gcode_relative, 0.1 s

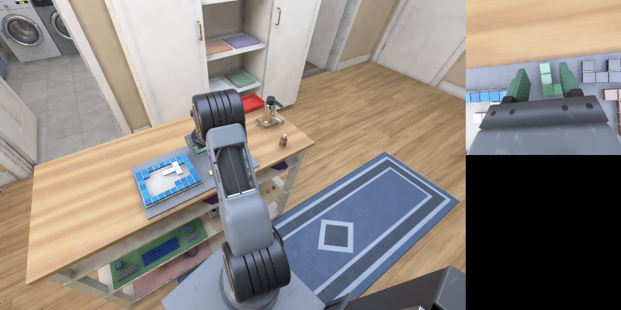R 623 -212 871, 69 -11 -72, -15 -99 0, 53. Base. Camera -1 113 1514, 50 -45 -74, -67 -74 0

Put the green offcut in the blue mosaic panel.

G91 G1 X0.0 Y0.1 Z-9.0 A0.0 B0.0 C0.0 S37.0
